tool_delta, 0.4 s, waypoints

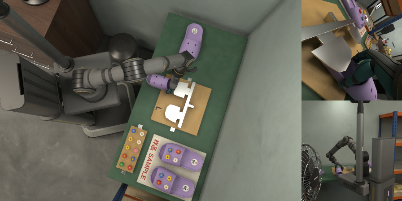R 114 1198 268, -16 98 8, -35 1 -94, 60, tips 13 2 106, 18 74 106, 4 75 106. Base. Camera 1236, 0 99 15, 100 0 0

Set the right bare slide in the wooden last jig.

R500500500500500500498t500499500i500500500 B500500500
